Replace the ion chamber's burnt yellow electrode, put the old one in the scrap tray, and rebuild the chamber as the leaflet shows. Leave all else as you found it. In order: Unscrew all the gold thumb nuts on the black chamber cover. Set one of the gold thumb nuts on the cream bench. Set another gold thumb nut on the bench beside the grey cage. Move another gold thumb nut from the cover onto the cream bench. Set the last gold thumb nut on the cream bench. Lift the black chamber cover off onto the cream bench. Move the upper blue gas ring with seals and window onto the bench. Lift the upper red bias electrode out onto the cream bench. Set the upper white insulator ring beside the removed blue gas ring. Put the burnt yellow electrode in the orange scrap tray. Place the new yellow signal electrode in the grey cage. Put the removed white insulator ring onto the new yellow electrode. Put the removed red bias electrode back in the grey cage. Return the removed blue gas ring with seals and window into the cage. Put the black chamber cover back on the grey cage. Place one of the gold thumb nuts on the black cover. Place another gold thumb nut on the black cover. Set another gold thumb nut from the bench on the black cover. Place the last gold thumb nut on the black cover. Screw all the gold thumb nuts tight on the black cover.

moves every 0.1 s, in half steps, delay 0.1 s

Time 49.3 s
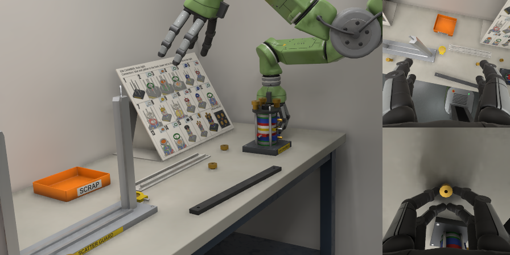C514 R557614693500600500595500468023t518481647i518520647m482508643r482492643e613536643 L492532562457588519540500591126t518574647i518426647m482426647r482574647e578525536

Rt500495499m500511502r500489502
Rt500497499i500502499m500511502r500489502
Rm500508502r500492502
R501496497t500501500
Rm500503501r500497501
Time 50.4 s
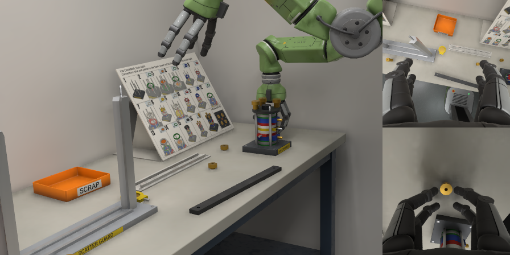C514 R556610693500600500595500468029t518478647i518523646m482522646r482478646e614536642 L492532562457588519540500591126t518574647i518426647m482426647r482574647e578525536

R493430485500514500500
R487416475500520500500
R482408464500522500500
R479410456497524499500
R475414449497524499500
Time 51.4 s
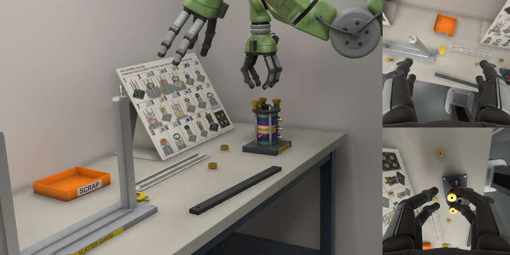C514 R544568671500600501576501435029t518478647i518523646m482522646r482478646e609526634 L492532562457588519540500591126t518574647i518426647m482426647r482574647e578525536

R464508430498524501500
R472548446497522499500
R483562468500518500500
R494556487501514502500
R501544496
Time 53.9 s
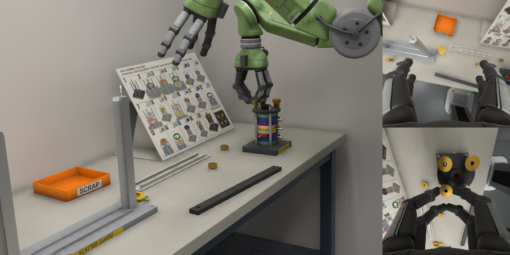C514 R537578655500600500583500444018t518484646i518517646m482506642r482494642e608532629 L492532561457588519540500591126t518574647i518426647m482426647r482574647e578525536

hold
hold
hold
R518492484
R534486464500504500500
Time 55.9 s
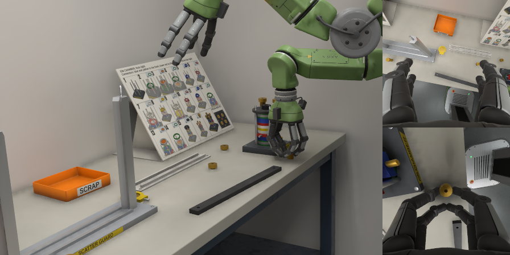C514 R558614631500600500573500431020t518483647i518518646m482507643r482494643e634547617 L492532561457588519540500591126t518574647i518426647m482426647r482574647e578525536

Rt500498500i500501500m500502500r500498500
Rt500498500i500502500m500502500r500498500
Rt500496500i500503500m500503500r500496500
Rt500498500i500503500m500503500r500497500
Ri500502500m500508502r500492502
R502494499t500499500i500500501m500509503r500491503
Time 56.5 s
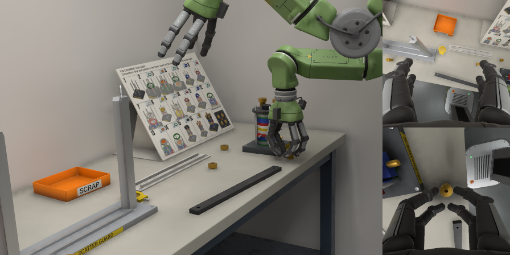C514 R558614631500600500573500431028t518478647i518522646m482511643r482489643e634547617 L492532561457588519540500591126t518574647i518426647m482426647r482574647e578525536

R502482499m500509503r500491503
R502470499500502500500m500507502r500493502
R502460499
R502444499500504500500
R502422499500504500500
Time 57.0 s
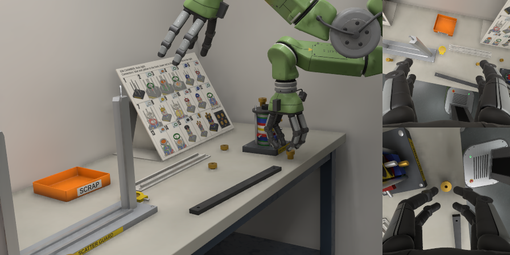C514 R558604631500600500571500430029t518478647i518522647m482521646r482479646e634546617 L492532561457588519540500591126t518574647i518426647m482426647r482574647e578525536

R499408504500506500500i500501499r500499500
R497406511499508498500
R488412529499506498500
R479422551499506498500
R473430566499506498500
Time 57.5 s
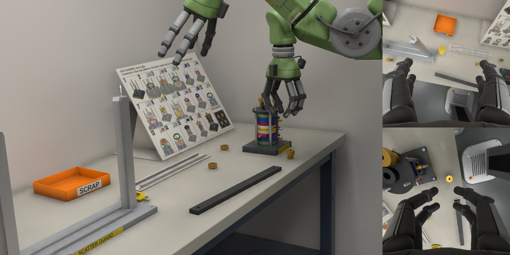C514 R555581637499600500567500426029t518478647i518523646m482522646r482478646e627539619 L492532561457588519540500591126t518574647i518426647m482426647r482574647e578525536

R471438571500506500500e450452527
R470446575500508500500e451448531
R469454580502508499500e449454536
R469480580502506499500
R469516573500506500500
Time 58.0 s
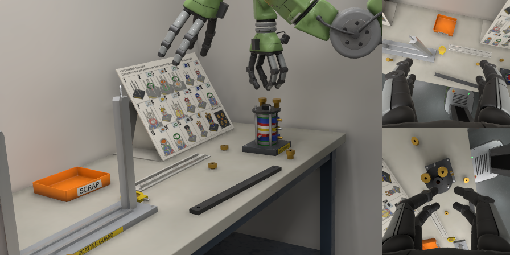C514 R546568658500600499562499422030t518478647i518523646m482522646r482478646e614528629 L492532561457588519540500591126t518574647i518426647m482426647r482574647e578525536

R476542556501506502500
R488550529503506501500
R499548509
R504536499
R504522499
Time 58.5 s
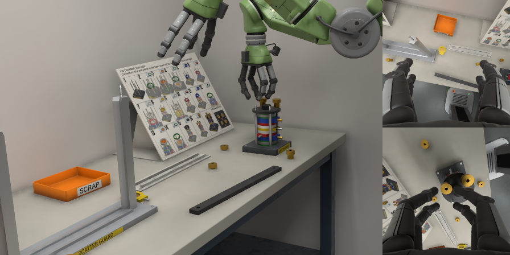C514 R543580666501600499559499420030t518478647i518523646m482522646r482478646e610532632 L492533562457588519540500591126t518574647i518426647m482426647r482574647e578525536

R502510499
R502504499t500506500i500495500m500496500r500505500
R502502499t500510500i500490500m500490500r500510500
R502504499t500503499i500496499m500496499r500504499
Rt500507497i500490496m500490496r500510496
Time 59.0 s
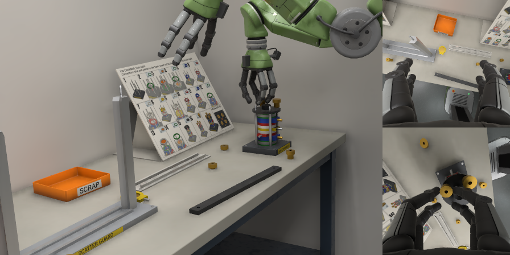C514 R543582666500600500559500420021t518482647i518519647m482518647r482484646e611533632 L492532562457588519540500591126t518574647i518426647m482426647r482574647e578525536

R503500497500492500500t500512494i500482492m500482492r500515493
R503500495501476502500t500515494i500479491m500481492r500518492
R504498494501466502500t500511496i500485495m500492497r500507497
R506496494500462500500t500509497i500487496m500499500r500501500
R507496496500466500500t499511496i500485495m500497499r500503499
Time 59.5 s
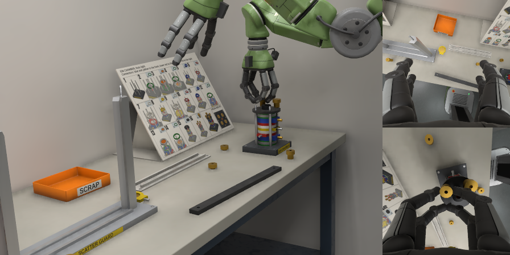C514 R544582666500600500576500435020t519482646i518518646m482506642r482494642e612533631 L492532562457588519540500591126t518574647i518426647m482426647r482574647e578525536

R505496496500476500500t499513495i500483494m500494498r500506498
R503496497500486500500t499515494i500482493m500492497r500508497
R501494497t499516494i500480492m500490496r500510496
R501492497t499516493
R501490497t499517493i500478491m500489495r500511495
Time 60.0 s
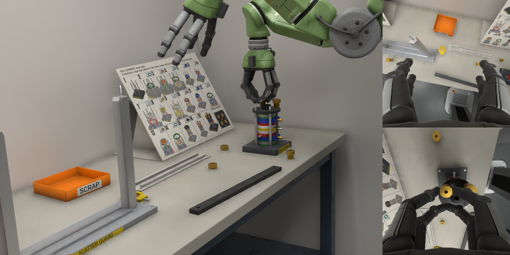C514 R544582665500600500583500444019t519483646i518517646m482506642r482494642e612532631 L492533562457588519540500591126t518574647i518426647m482426647r482574647e578525536

R501482497
R501472497
R504480499500498500500t500512495i501484494m500496498r500504498
R502490499t500510496i500487495m500498499r500502499
Rt500512496i500484494m500495498r500504498
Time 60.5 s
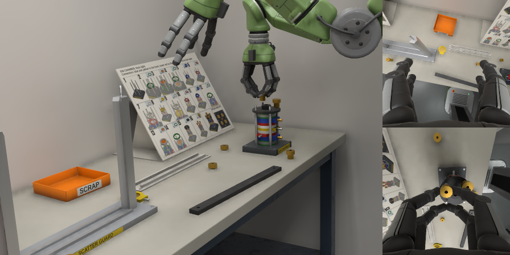C514 R544577665499600500583500445019t518483646i518518646m482506642r482494642e612531631 L492532561457588519540500591126t518574647i518426647m482426647r482574647e578525536

Rt500514495i500481493m500493497r500507497
Rt500515494i500479492m500491496r500509496
R504498499t500517493i500477490m500489495r500511495
R507496502
R517490513500498500500
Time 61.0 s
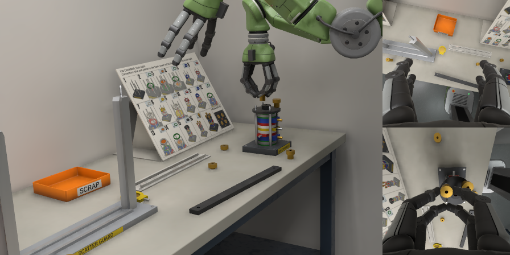C514 R544577665500600500583500445018t518484646i518518646m482505642r482494642e612531631 L492532562457588519540500591126t518574647i518426647m482426647r482574647e578525536

R529484531500494500500
R546490550500490500500
R560506562500488500500
R555540558500486500500
R542572545502486499500
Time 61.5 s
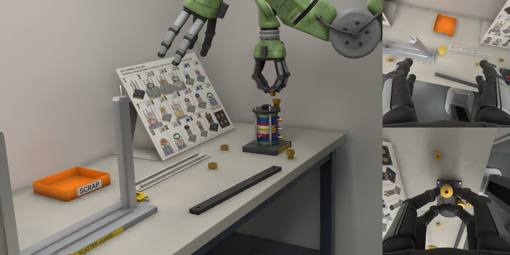C514 R556579678499600499588500453018t518484646i518518646m482505642r482494642e618531634 L492532562457588519540500591126t518574647i518426647m482426647r482574647e578525536

R528590529502486499500
R516598516502486499500
R509600508502486499500
R506596504503488501500
R504578501501490502500
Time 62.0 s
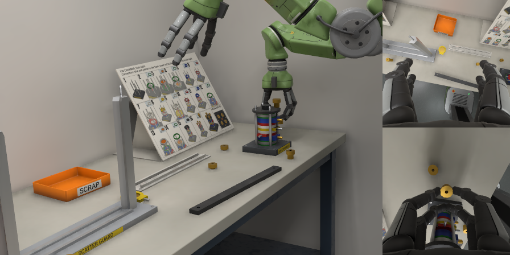C514 R560606683501600500594499465018t518484646i518518646m482505642r482494642e620538635 L492532562457588519540500591126t518574647i518426647m482426647r482574647e578525536

R504556499501494502500
R502530499
R501510497t500512495i500482493m500492496r500508496
R501502497t500504499i500494498m500497499r500503499
R501502497t500499500i500501500m500501500r500499500
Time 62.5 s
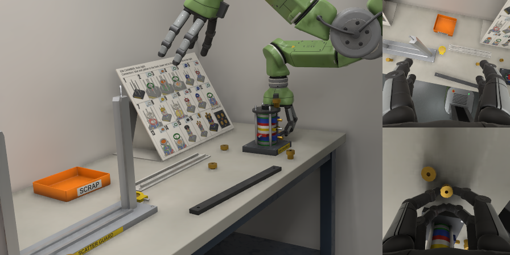C514 R561614683500600500595500467019t518484646i518518646m482506643r482494643e620540635 L492532562457588519540500591126t518574647i518426647m482426647r482574647e578525536

Rt500499500i500501500m500501500r500499500
R501502497500498500500t500498500i500501500m500502500r500498500
Rt500498500i500502500m500502500r500498500
Rt500495500i500505500m500507501r500493501
Rt500496500i500505500m500511502r500490502
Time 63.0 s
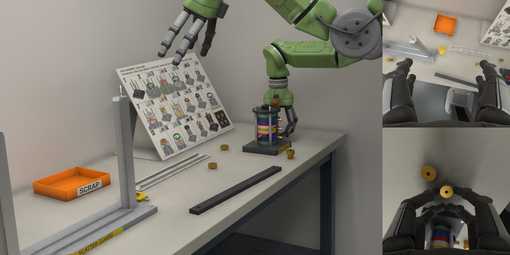C514 R561614683500600500595500468026t518480647i518522646m482509643r482490643e620540635 L492532562457588519540500591126t518574647i518426647m482426647r482574647e578525536

Rt500498500i500503500m500511503r500489503
R502492499i500499500m500509503r500492503
R502480499r500495502
R502470499500504500500m500503501r500497501
R501464497500508500500
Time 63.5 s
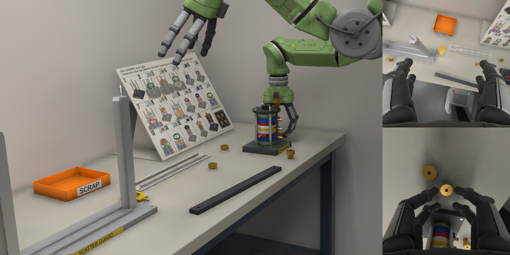C514 R561610683500600500594500467029t518478647i518523646m482521647r482479647e620539635 L492532562457588519540500591126t518574647i518426647m482426647r482574647e578525536

R501448496500514500500m500501500
R498426494500524500500
R498412488500532500500
R496406480499534498500
R491408473499534498500
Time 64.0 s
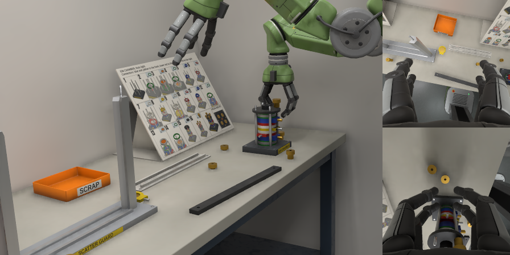C514 R560590681499600501584501446029t518478647i518523646m482522647r482478647e621536633 L492532562457588519540500591126t518574647i518426647m482426647r482574647e578525536

R489410466497534499500
R486416456497534499500
R483424447499534498500
R479452435499530498500
R476490428497522499500
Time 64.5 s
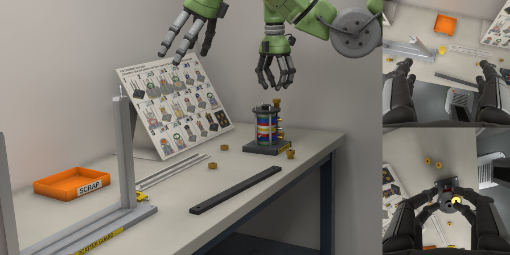C514 R555570668500600501564501423029t518478647i518523646m482522647r482478647e619531630 L492532562457588519540500591126t518574647i518426647m482426647r482574647e578525536

R481526443497514499500
R490546470
R498548488
R501536497
R502522499
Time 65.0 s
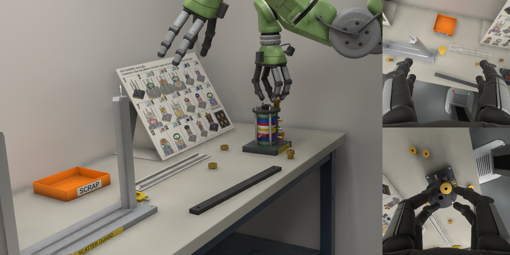C514 R552580660501600500559499419029t518478647i518523646m482522647r482478647e619536627 L492533562457588519540500591126t518574647i518426647m482426647r482574647e578525536

R504510499501500502500t500501500m500499500r500501500
Rt500505500i500494500m500494500r500505500
R502500499t500505500i500489500m500490500
Rt500505500i500493500m500495500r500505500
Rt500500499i500501500m500500499r500505500
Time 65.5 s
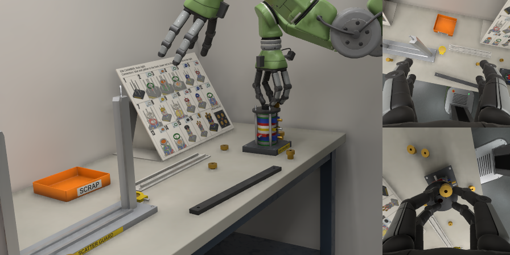C514 R552582660500600500559500419022t518481647i518518647m482519648r482483647e620537627 L492532561457588519540500591126t518574647i518426647m482426647r482574647e578525536

R502502499500490500500t500500499i500501499m500500499r500505500
R503502497500474500500t500506498i500491497m500491497r500505498
R507500496500464500500t500512496i500482494m500483494r500512495
R507498496500462500500t500517494i500474490m500476490r500518491
R506496498500468500500i500476490m500483492r500515493
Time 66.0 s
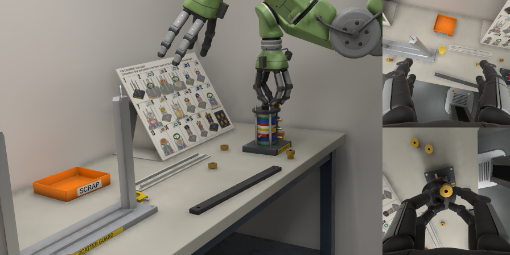C514 R553582659500600500576500435019t518483646i518518647m482506643r482494643e621536626 L492533561457588519540500591126t518574647i518426647m482426647r482574647e578525536

R506496498500478500500t500513495i500479492m500491497r500508496
R504494499501488502500t500508497i500486495m500499500r500501499
R502494499501494502500t500510496i500484494m500497499r500503498
R503492501500498500500t500512495i500482493m500494497r500506497
R503488501t500513495i500479492m500492496r500509496
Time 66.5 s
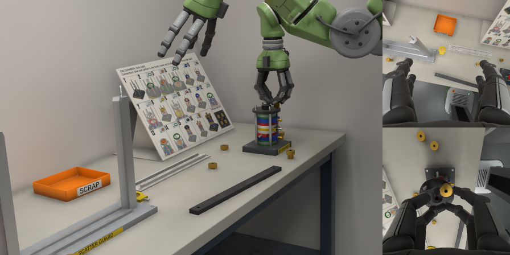C514 R553581659500600500583500444019t519483646i518517647m482505643r482493643e622536626 L492532562457588519540500591126t518574647i518426647m482426647r482574647e578525536

R502482499t500515494i500477490m500490495r500511495
R501478497t500516494i500476490m500489495r500511495
R502480499
hold
Rt500517493i500476489m500488494r500512494
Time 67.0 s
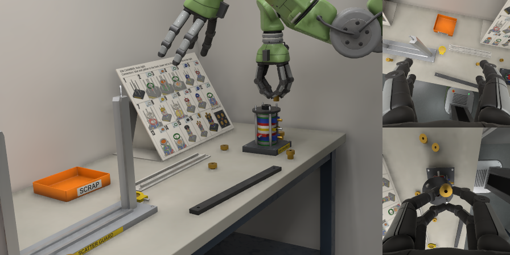C514 R553577659500600500583500444018t519483647i518517647m482505643r482494643e621534627 L492532561457588519540500591126t518574647i518426647m482426647r482574647e578525536

hold
hold
R498492488
R494482470500504500500
R488488445500506500500
R480504418500508500500
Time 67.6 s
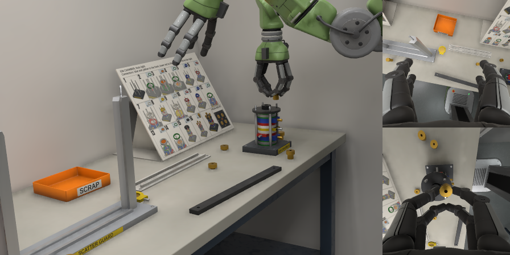C514 R552575652500600500582500442018t519483647i518517647m482505643r482494643e621534625 L492532562457588519540500591126t518574647i518426647m482426647r482574647e578525536

R476530415500508500500
R480558425500510500500
R485580442500510500500
R490592457499510503500
R495598472499510503500
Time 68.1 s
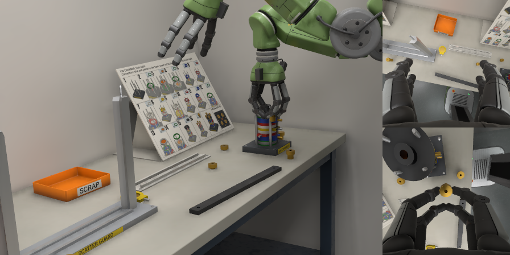C514 R546592634501600501576500435018t519483647i518517647m482505643r482494643e621541620 L491533561457588519540500591126t518574647i518426647m482426647r482574647e578525536

R499600484499510503500
R501588491499508503500
R501568496i501476489
R502542499499502503500i501476489
R503518501t500516493i501477490m500489494
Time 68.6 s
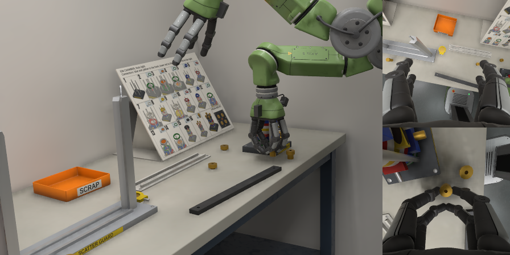C514 R545613631501600500573499431018t519483647i518517647m482505643r482494643e621544619 L492532561457588519540500591126t518574647i518426647m482426647r482574647e578525536

R503504501t500508497i501489496m500495498r500506498
R503500501t500499500i500500501m500500501r500500501
R503502501i500501500m500501500r500499500
Rt500498500i500501500m500502500r500499500
Rt500498500i500502499m500502499r500498499
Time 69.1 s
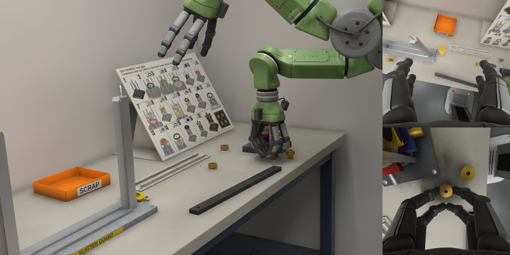C514 R546614631500600500572500431022t519481647i518519647m482507643r482492644e621544619 L492532561457588519540500591126t518574647i518426647m482426647r482574647e578525536

Rt500497500i500503500m500503500r500497500
Rt500495500i500505500m500511502r500491502
R502498499t500498500i500503500m500512503r500489503
Rm500511503r500490503
R502496499m500507502
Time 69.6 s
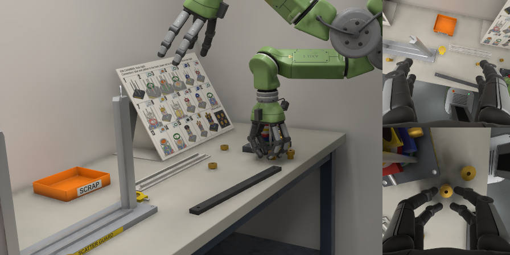C514 R545614631500600500572500431030t519477647i518523647m482518646r482482646e621545619 L492532561457588519540500591126t518574647i518426647m482426647r482574647e578525536

R502486499m500504501r500496501
R502474499500502500500
R503462501500506500500
R503450503500512500500t500503500i500497500m500498500r500502500
R501428510500522500500t500505498i500493498m500494498r500506498
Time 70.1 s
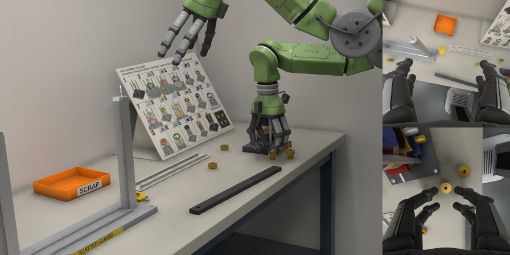C514 R546606632500600500569500428029t519478647i518523647m482521647r482478647e622544619 L492533561457588519540500591126t518574647i518426647m482426647r482574647e578525536

R504410518502530499500t500502500i500497500m500498500r500502500
R505402528500534500500t500504499i500493498m500494498r500506498
R505404536499536498500t500499501i500501501m500501501r500499501
R505408547499534498500
R504414558499534498500i500503501m500503501
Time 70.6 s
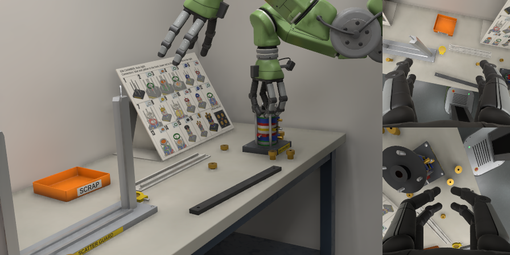C514 R546581640499600500544500410021t519481646i518518646m482518646r482482646e619538622 L492532561457588519540500591126t518574647i518426647m482426647r482574647e578525536

R506426570499536498500e479452526
R508448575501532497500e483450526
R509498573501522497500e491476524
R507542561500514500500
R504556537
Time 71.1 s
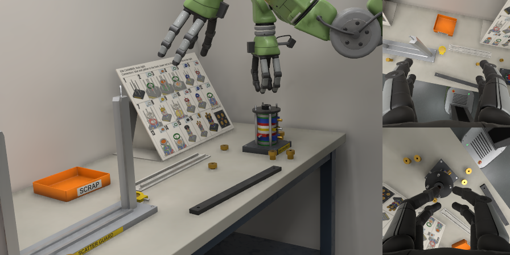C514 R548574659500600499520499402023t519480647i518520647m482519646r482481647e616531628 L492532561457588519540500591126t518574647i518426647m482426647r482574647e578525536

R502552514
R503542501503500501500
R502530499t500504500i500496500m500497500r500504500
R502514499t500505500i500495500m500496500r500505500
R502506499t500505500i500495500m500496500r500505500
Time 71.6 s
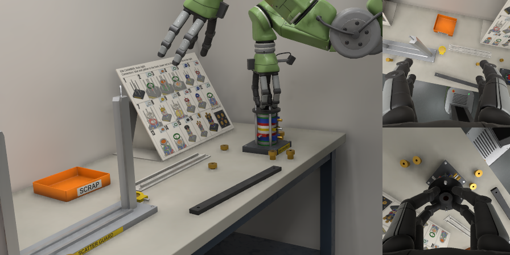C514 R548584661500600500520500402018t519483647i518517647m482518646r482484647e617535628 L492532561457588519540500591126t518574647i518426647m482426647r482574647e578525536

Rt500505500i500494500m500495500r500505500
R502502499t500505500i500495500m500496500r500505500
Rt500505500i500495500m500496500r500505500
Rt500505500i500495500m500495500r500505500
Rt500505500i500495500r500505500
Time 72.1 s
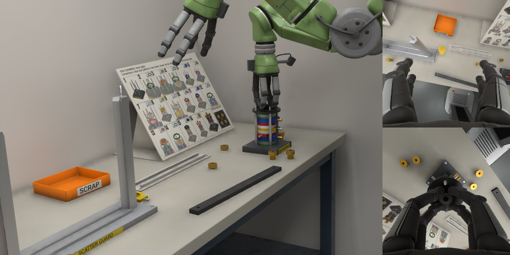C514 R548585661500600500520500402004t519490647i518510647m482512646r482490647e617536628 L492532561457588519540500591126t518574647i518426647m482426647r482574647e578525536

Rt500506500i500495500m500495500r500505500
Ri500495500m500495500r500504500
Rm500495500
Rt500506497i500493497m500495498r500507497
Rt499510495i500487494m500489495r500513494
Rt499514493i500481490m500484491r500519490
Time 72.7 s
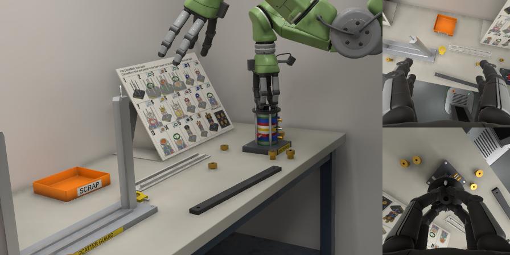C514 R548585661500600500520500402000t519495647i518507647m482507647r482494647e617536628 L492532561457588519540500591126t518574647i518426647m482426647r482574647e578525536

R502500499t499515492i500478488m500480489r500522488
R504486499t500511495i500484492m500486493r500516492
R504474499t499509496i500486494m500489495r500513494
R501470497t499508496i500487494
R501472497t499505498i500491496m500493497r500509496
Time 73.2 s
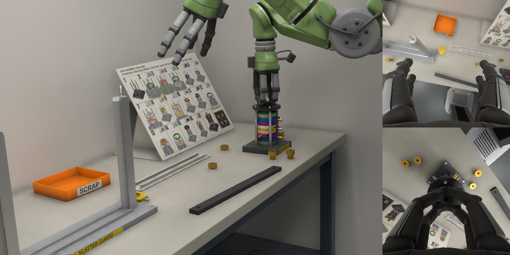C514 R548581661500600500520500402000t520498646i518504646m482503645r482497646e617534628 L492532562457588519540500591126t518574647i518426647m482426647r482574647e578525536

R502482499t499503498i500492496m500495497r500507496
hold
Rt499504498
Rt499507497i500489495m500490496r500511495
R501498504500502500500t499508496i500487494m500489495r500512494
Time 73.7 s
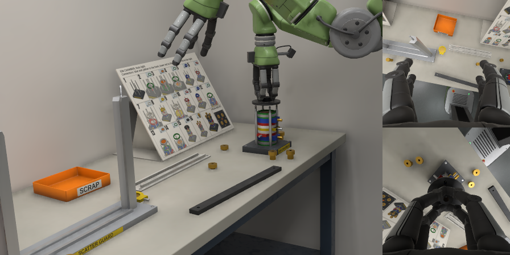C514 R548579661500600500520500402000t520498646i518504646m482504645r482498646e616534628 L492532562457588519540500591126t518574647i518426647m482426647r482574647e578525536

R497498518500508500500t499507497i500489495m500490496r500511495
R493496538500516500500t499505498i500492496m500494497r500508496
R486492568500526500500
R481490588500532500500t498503498i500493497m500496498r500506497
R479498595500534500500t498504498i500492497m500494498r500507497
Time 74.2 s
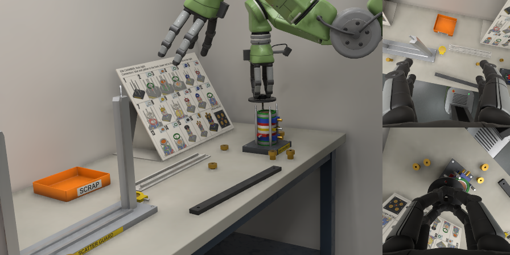C514 R545578674500600500501500400000t520498646i518504646m482504645r482498646e610531636 L492532561457588519540500591126t518574647i518426647m482426647r482574647e578525536

R481512590501536502500t499506497i500490495m500492496r500509495
R485542570503536501500t499508496i500487493m500489495r500512494
R490570547503536501500t499507497i500489495m500491496r500510495
R496586527503536501500t499508496i500487494m500489495r500512494
R500592513501536502500t499507496i500488494m500490495r500511494
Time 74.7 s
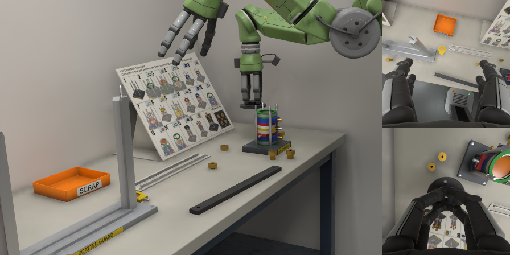C514 R541592692501600499468500405000t520498646i518504647m482503645r482497646e603529646 L492532562457588519540500591126t518574647i518426647m482426647r482574647e578525536

R502596506501536502500t499505497i500492496m500494497r500508496
R501592502503534503500t498507497i500489495m500491496r500511495
R500570500503524503500t498510495i500484492m500487493r500516492
R501546497501514502500t498509496i500485493m500488494r500514493
R503522497t499505497i500490495m500493497r500509496
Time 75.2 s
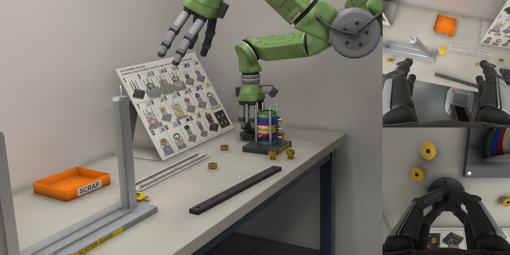C514 R540613693501600499445500416000t520497646i518504647m482504645r482497646e600529649 L492532562457588519540500591126t518574647i518426647m482426647r482574647e578525536

R503508497503502501500
R502502499t499500498i500496497m500498498r500503497
Rt499492500i500507499m500507500r500492499
Rt499487501i500513500m500513501r500486500
R501500497t499486501i500515501m500514502r500485501
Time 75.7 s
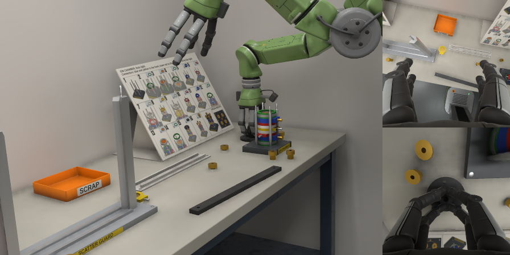C514 R541615693500600500444500417001t519491646i518508645m482508645r482492645e600529649 L492532561457588519540500591126t518574647i518426647m482426647r482574647e578525536

Rt499489501i500512501m500511501r500487501
Rt499492501i500505501m500505501r500495501
R504496499m500503501r500500501
R503476497t500499500m500499500r500501500
R504452494t500502499i500498499m500497499r500503499
